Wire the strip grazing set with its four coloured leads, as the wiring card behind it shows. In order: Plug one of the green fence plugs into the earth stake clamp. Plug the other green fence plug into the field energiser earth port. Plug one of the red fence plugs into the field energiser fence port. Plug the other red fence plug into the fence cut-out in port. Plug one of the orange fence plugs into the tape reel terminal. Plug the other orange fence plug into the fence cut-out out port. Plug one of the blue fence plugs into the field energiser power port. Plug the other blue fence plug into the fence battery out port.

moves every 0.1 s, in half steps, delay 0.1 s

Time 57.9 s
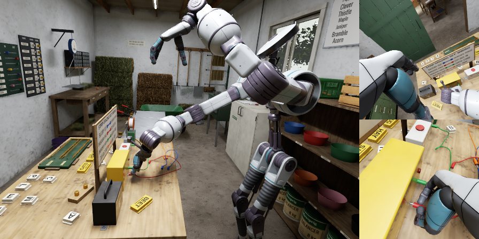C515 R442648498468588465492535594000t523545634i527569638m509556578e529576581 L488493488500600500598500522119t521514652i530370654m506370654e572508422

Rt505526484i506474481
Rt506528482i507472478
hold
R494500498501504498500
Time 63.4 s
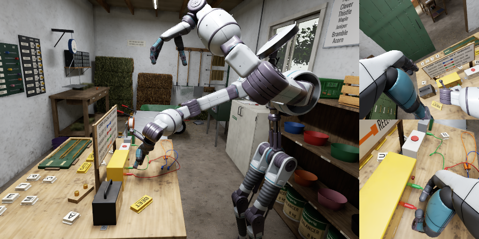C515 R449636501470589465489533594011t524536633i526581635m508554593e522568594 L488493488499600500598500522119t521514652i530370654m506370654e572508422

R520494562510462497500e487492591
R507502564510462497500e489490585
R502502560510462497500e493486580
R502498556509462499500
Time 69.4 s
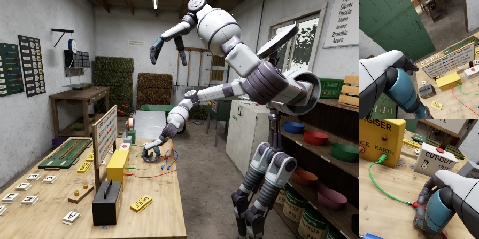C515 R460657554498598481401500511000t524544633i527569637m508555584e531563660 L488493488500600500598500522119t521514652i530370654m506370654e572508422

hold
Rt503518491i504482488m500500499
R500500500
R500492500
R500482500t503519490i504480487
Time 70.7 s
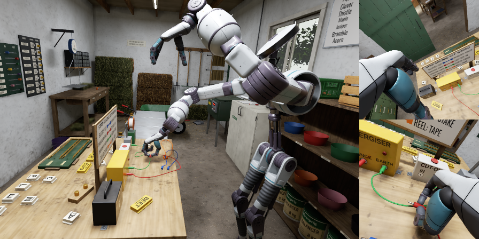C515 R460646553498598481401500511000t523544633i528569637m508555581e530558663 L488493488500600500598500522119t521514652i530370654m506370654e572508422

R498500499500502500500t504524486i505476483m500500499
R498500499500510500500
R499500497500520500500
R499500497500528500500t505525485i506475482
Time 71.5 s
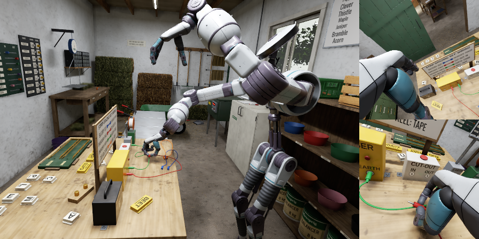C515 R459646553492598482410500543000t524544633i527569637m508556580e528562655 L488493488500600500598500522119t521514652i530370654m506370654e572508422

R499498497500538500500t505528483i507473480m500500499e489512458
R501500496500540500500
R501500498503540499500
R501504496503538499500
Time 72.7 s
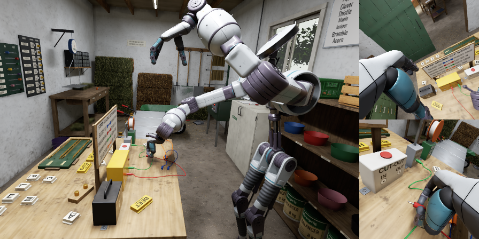C515 R458645552482598493468500595000t524544633i527568637m508556579e525572631 L488493489500600500598500522119t521514652i530370654m506370654e572508422

R497502497501536498500
R493500495501526498500
R491498495500516500500
R493500495
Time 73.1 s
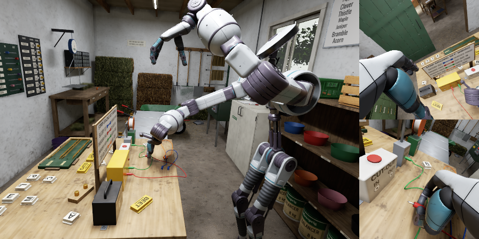C515 R456645551481598498491500600000t524544633i527568637m508556579e525575621 L488493488500600500598500522119t521514652i530370654m506370654e572508422

R498500499502502501500
Re496492499
hold
hold
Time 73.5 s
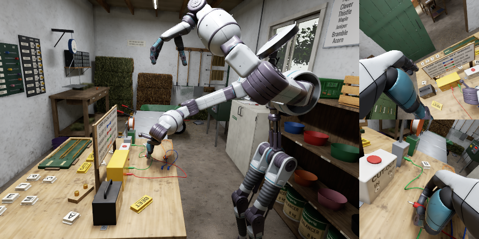C515 R456645551481598499492500600000t524544633i527568637m508556579e524575620 L488493488500600500598500522119t521514652i530370654m506370654e572508422

hold
R478508501499500502500
R457514502498500506500
R442520501497500508500
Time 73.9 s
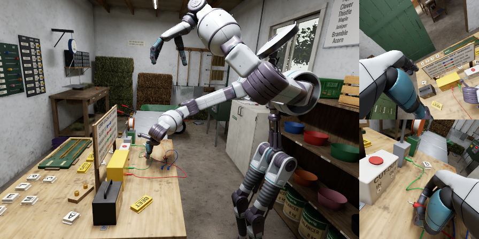C515 R453646552480598499492500600000t524544633i527568637m508556579e524574620 L488493489499600500598500522119t521514652i530370654m506370654e572508422

R439522500499500508500
R441518498499500508500
R448510499e494490468
R456504497e495488473
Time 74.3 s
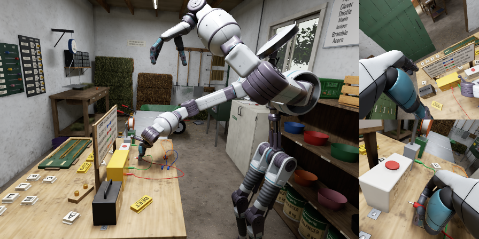C515 R441650552475597498492500600000t524544633i527568637m508556579e524574614 L487493488500600500598500522119t521514652i530370654m506370654e572508422

R465500498e496490475
R482500498
hold
hold
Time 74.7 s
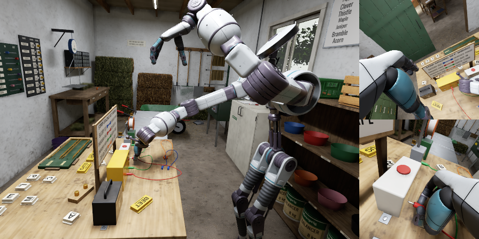C515 R435650551475597498492500600000t524544633i527568637m508556579e523572608 L488493488500600500598500522119t521514652i530370654m506370654e572508422

hold
hold
hold
R496500499
R492498497
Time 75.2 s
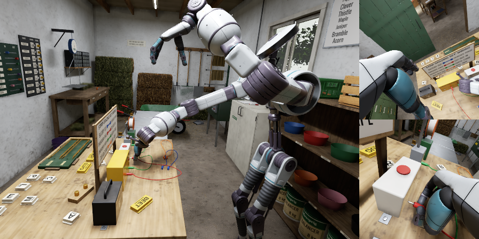C515 R435650551475597497492500600000t524544633i527568637m508556579e523572609 L488493488500600500598500522119t521514652i530370654m506370654e572508422

R490498499
R490500499
hold
hold
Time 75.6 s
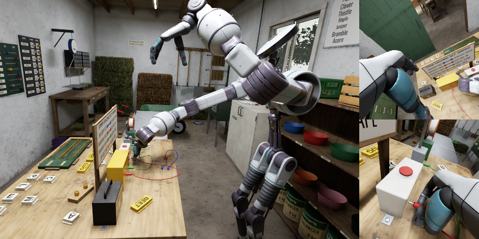C515 R433650551475597498492500600000t523544633i527568637m508556579e523572607 L488493488500600500598500522119t521514652i530370654m506370654e572508422

hold
hold
hold
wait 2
R494496498500504500500
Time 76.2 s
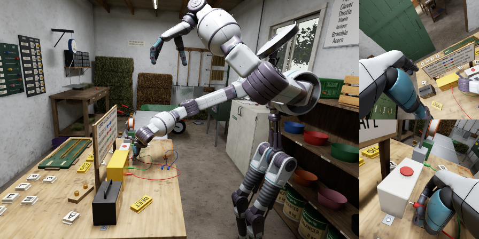C515 R433650551474597498492500600000t523544633i527568637m508556579e523572607 L488493488500600500598500522119t521514652i530370654m506370654e572508422

R489494494500508500500
R486492493500510500500
R482492496500512500500
R478494496499512502500
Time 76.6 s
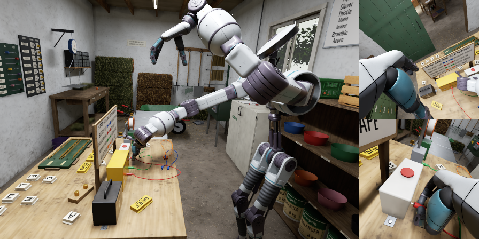C515 R432650550475597499497501600000t522545633i527569637m508556579e523572603 L488493489499600500598501521119t521514652i530370654m506370654e572508422

R476496496501512503500
R473500497502510501500
R473500497500510500500
R477500498500506500500
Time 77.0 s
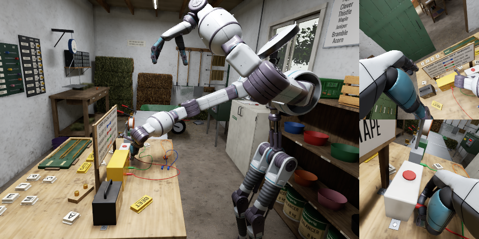C515 R429649550474597501506501600000t518545633i527569637m508556579e523570595 L489492489499600500598501522119t521514652i530370654m506370654e572508422

hold
hold
hold
R491502501500492500500
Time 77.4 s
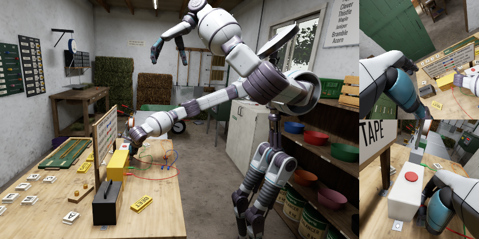C515 R428648550474597501507500600000t518545633i527568637m508556579e523570593 L488493489499600500598501522119t521514652i530370654m506370654e572508422

R495502502500486500500
R499502502500482500500
R501502503500482500500
R501502503
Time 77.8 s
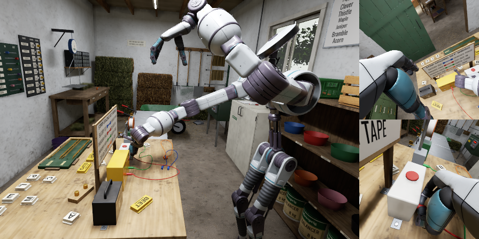C515 R429648550474597499498500600000t520545633i527568637m508556579e523570598 L488493488499600500598500522119t521514652i530370654m506370654e572508422

hold
hold
R502502501
hold
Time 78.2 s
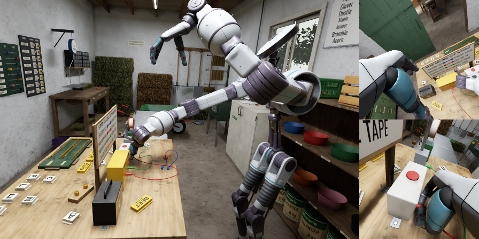C515 R429648550474597498495500600000t521545633i527568637m508556579e523571600 L488493488500600500598500522119t521514652i530370654m506370654e572508422

hold
Rt503515493i503485492
Rt500501500i500499500
Rt500499500i500501500
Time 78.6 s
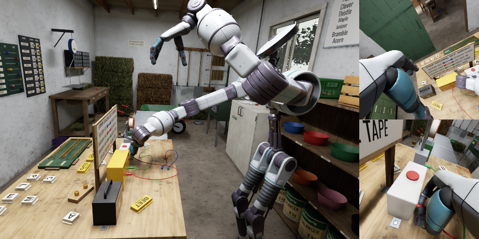C515 R429648550475597498495500600000t521544634i527569637m508556579e523571601 L488493488500600500598500522119t521514652i530370654m506370654e572508422

R502504501
Rt500500499i500500499
Rt500499500i500500499
Rt500495500i499504500m500500501
Rt502491501i499510499m500499506
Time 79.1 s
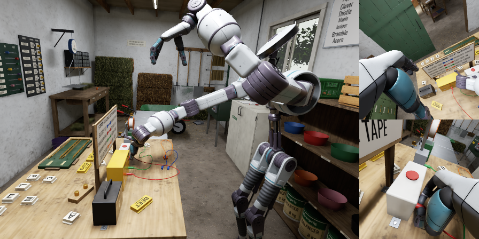C515 R429649550474597498495500600001t521542633i527571636m508556579e523571601 L488493488500600500598500522119t521514652i530370654m506370654e572508422

Rt502487500i498515498m500498509
Rt502489500m500498509
Rt501492500i499509500m500500507
Rt501497500m500501505
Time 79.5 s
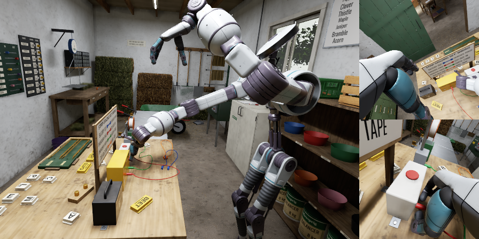C515 R429649550474597498495500600019t523530633i525584635m508554587e523571601 L488493488500600500598500522119t521514652i530370654m506370654e572508422

Rt501500500i500502501
Rm500500502
Rt500501500
hold
R502492501
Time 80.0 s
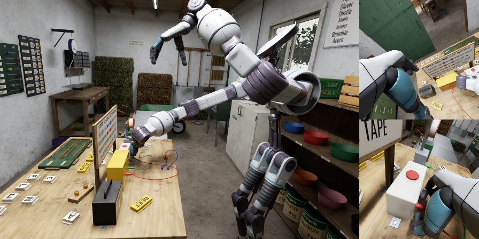C515 R429649550474597498495500600023t524528634i525588636m508554593e523571601 L488493488500600500598500522119t521514652i530370654m506370654e572508422

R504476501e492486516
R518458502e491482533
R541450504e492486552
R557454507500490500500e498492573
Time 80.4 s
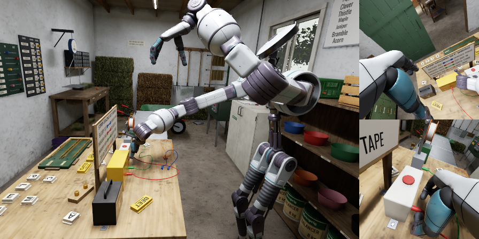C515 R432643550474597498495500600023t524528634i525588636m508554593e521569605 L487493488500600500598500522119t521514652i530370654m506370654e572508422

R565464514501476498500e502494592
R563474520501466496500e505494599
R557484524499462496500e508492598
R548496525499460496500e510492593
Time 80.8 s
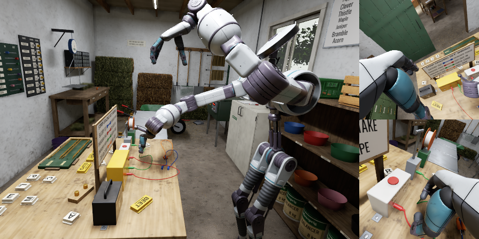C515 R445635553475597494477500597023t524528634i525588636m508554593e521567622 L488493488499600500598500522119t521514652i530370654m506370654e572508422

R542496525501460498500e512488587
R540498525501460496500e514486581
R538500526499460496500e517484578
R534498525499462497500
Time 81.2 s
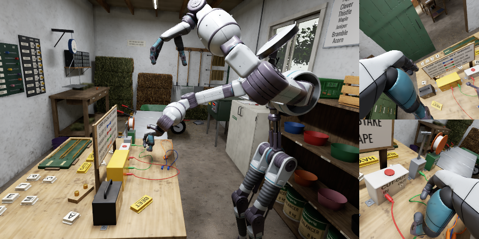C515 R454635558479597488450500587023t524528634i525588636m508554593e524565641 L488493488500600500598500522119t521514652i530370654m506370654e572508422

R534500525501462498500
R534502523501460498500
R533498522501460498500
R533498522501462498500e523476567
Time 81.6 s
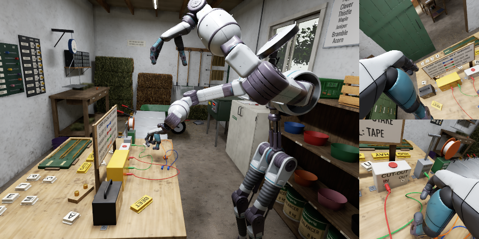C515 R461634562484597484428499569023t524528634i525588636m508554593e528562656 L488493488500600500598500522119t521514652i530370654m506370654e572508422

R533498522501462498500e524474566
R533498522501460498500e528476565
R532498524501460498500e532478564
R532498524499462497500e533478563
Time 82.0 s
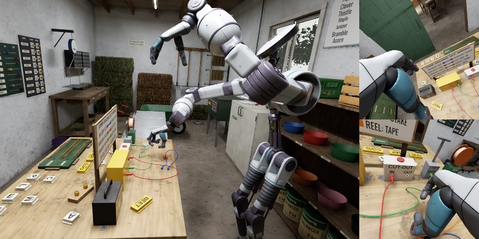C515 R468634567490598482411499546023t524528634i525588636m508554593e533557669 L488493488500600500598500522119t521514652i530370654m506370654e572508422

R536500525499462497500e534478561
R538500524500460500500e536478559
R538498524500460500500
R541504527501462498500
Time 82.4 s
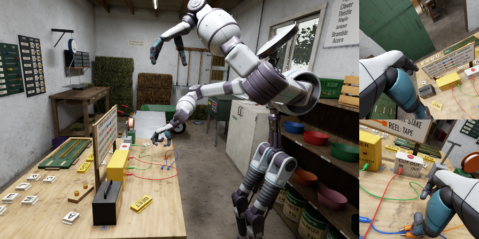C515 R477634572496598480401499516023t524528634i525588636m508554593e542551684 L488493488499600500598501521119t521514652i530370654m506370654e572508422

R544514530501462498500
R539526527500468500500
R526538517500478500500
R512536508499486497500
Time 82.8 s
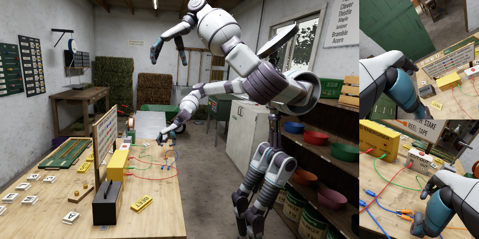C515 R486639577501598481400499494023t524528634i525588636m508554593e550550693 L488493489499600500598500522119t521514652i530370654m506370654e572508422

R502518501
hold
R500500500
Re496494499
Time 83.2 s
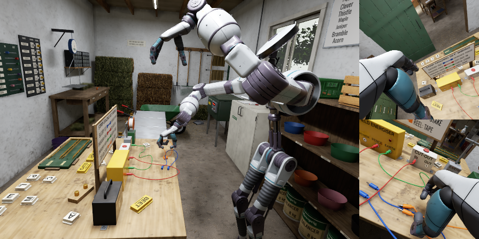C515 R486641577502598481400500491023t524528634i525588636m508554593e550551693 L487493488500600500598500522119t521514652i530370654m506370654e572508422

hold
hold
hold
R512514491
R524530481
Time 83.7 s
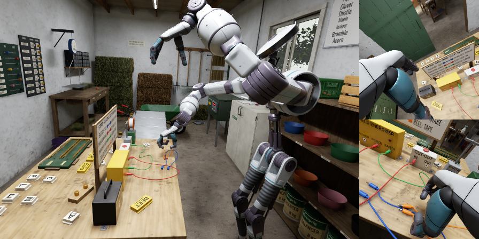C515 R486641578502598480400500491023t524528634i525588636m508554593e550550693 L488493488500600500598500522119t521514652i530370654m506370654e572508422

R531542473
R528544474
R519542483
R511536493e496516488
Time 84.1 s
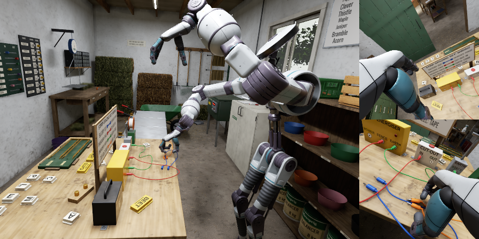C515 R492650573502598481400501491023t524528634i525588636m508554593e548557689 L488493488500600500598500522119t521514652i530370654m506370654e572508422

R503526499
R500520500
hold
R503508499500500500500
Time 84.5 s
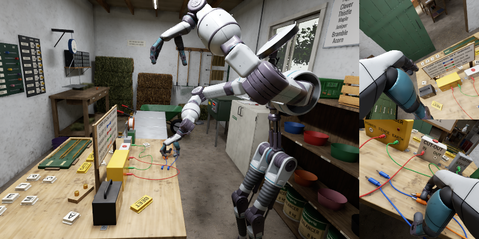C515 R492654572502598480400500491023t524528634i525588635m508554593e548558688 L488493489499600500598500522119t521514652i530370654m506370654e572508422

hold
Ri499501501
hold
R500504500
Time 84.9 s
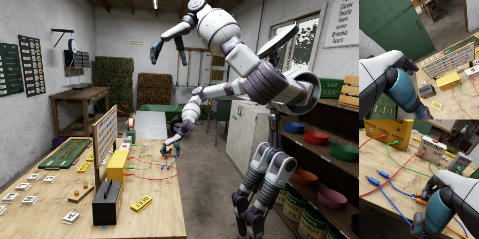C515 R492654572501598480400500491022t524528634i525587634m508554593e548559688 L488493488500600500598500522119t521514652i530370654m506370654e572508422

R492504497i499502502
R482502496
R475502493
R470502494
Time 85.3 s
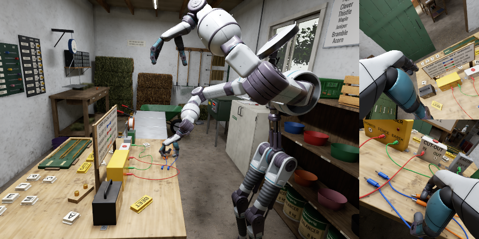C515 R489654571502598480400500491022t524528634i525587635m508554593e547559687 L488493488500600500598500522119t521514652i530370654m506370654e572508422

R472502494
R473504497i499502502
R484504498
R494504500
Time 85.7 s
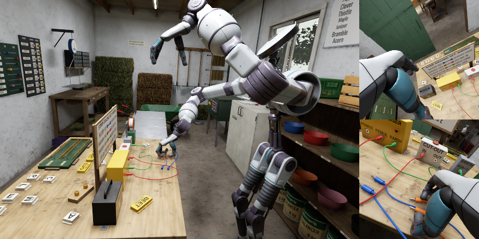C515 R484654570502598480400500491022t524528634i525587635m508554593e545559685 L488493488499600500598500522119t521514652i530370654m506370654e572508422

Ri499503502
hold
Ri499503501
hold
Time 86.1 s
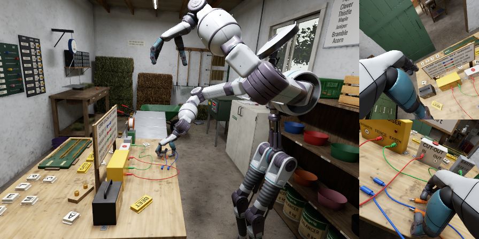C515 R484654570501598480400500491022t524528634i525587635m508554593e545559685 L488493488500600500598500522119t521514652i530370654m506370654e572508422

hold
R496506501t500497500i499506501
R491506501t500496500i499508501e494494494
R489506500i498508501
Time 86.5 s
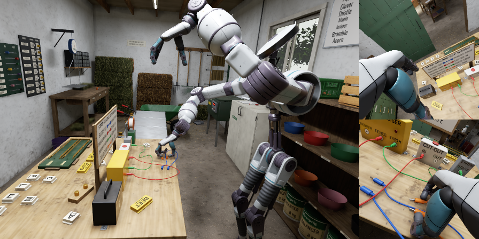C515 R484655570502598481400500491027t524526634i524592636m508554593e545558684 L488493488499600500598500522119t521514652i530370654m506370654e572508422

R488504498i499503500
R490496499i500498499
R494488500i501497499
R496478501
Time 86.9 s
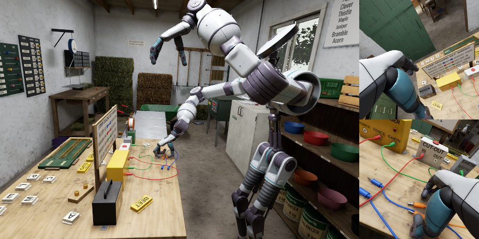C515 R482655570502598480400500491029t524524634i524594635m508554593e544558684 L487493488500600500598500522119t521514652i530370654m506370654e572508422

R498472499i500498500
R500480500i500499500
hold
R500502500
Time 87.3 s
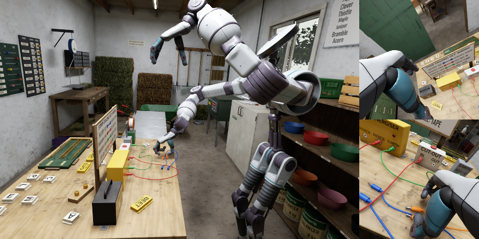C515 R482650570502598480400500491028t524525634i525592635m508554593e544556685 L488493488500600500598500522119t521514652i530370654m506370654e572508422

hold
R500498500i500498500
R505494504500506500500t500504500i500495500
R509488510497512501500t500507500i501492500
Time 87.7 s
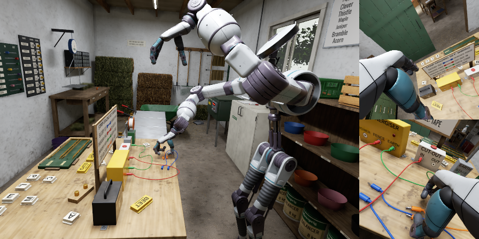C515 R481650570502598480400500491028t524525634i525591635m508554593e544556685 L488493488500600500598500522119t521514652i530370654m506370654e572508422

R514484514494520500500t500510500i501495500
R518480515492526499500t500508500i501495500e512502515
R516480514491530501500t500501499i500496500e511504512
R517482512491532501500t500499499i500496500e512508508
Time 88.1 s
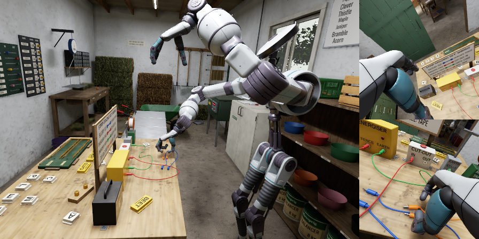C515 R484646573498597476400500507014t524534634i526584635m508554593e547557687 L488493488500600500598500522119t521514652i530370654m506370654e572508422

R517482512491534501500t500499500e511510506
R516482514490534503500t500503500
R519486513490532503500t500501499i500498499
R518486515492532504500t501506498i501493498m500500497
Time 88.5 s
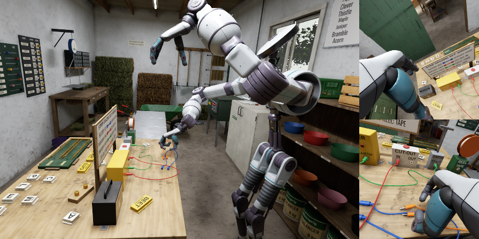C515 R488642575489595470406500533012t524535633i526580635m508554593e550559689 L488493488500600500598500522119t521514652i530370654m506370654e572508422

R520490516492530504500t500499500i500500501m500500501
R522500516493528502500t500504499i500497499m500500499
R515514512495520502500t499499501i499504501m500500502e501514496
R509524505497512501500t500500501
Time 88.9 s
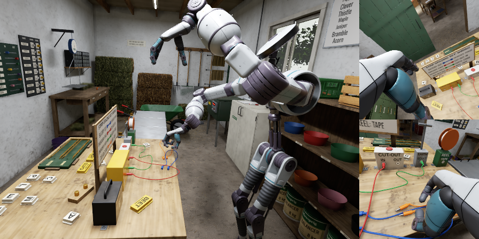C515 R491641579481593467414500551008t524537632i526577634m508554592e552562690 L488493488499600500598501522119t521514652i530370654m506370654e572508422

R504520501
hold
hold
hold
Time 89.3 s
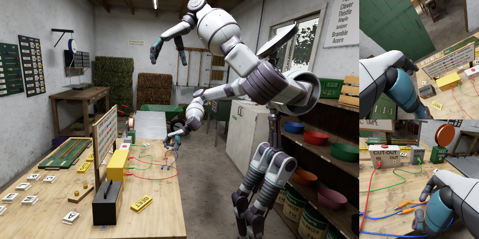C515 R492644579480592468415500553011t524536633i526580635m508554593e551564689 L488493488499600500598500522119t521514652i530370654m506370654e572508422

R492514487502502501500
R484528473503504499500
R478540467503504499500
R477540469503504499500
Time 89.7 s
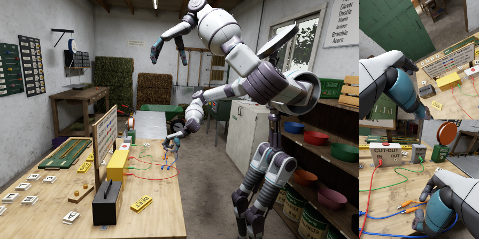C515 R490647575480593469416500554011t524536633i526580635m508554593e549566686 L488493489499600500598501522119t521514652i530370654m506370654e572508422

R486538478e486520468
R497532490500502500500e494512481
R500524500
R504520501
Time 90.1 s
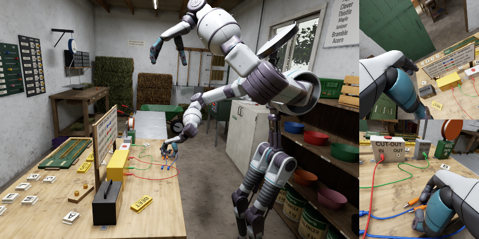C515 R487655572480593470417500556011t524536633i526580635m508554593e546571679 L488493488499600500598501522119t521514652i530370654m506370654e572508422

R500512500
hold
R500502500
hold
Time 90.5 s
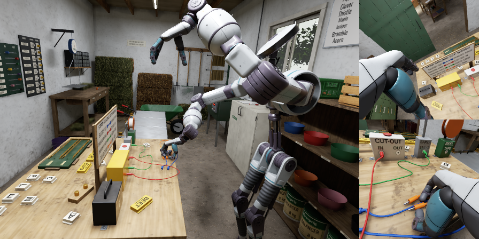C515 R487657572480593470417500556010t524536633i526580635m508554593e547572679 L488493488500600500598500522119t521514652i530370654m506370654e572508422

hold
hold
Rt500503500i500498501
Rt500505500i501496501
hold
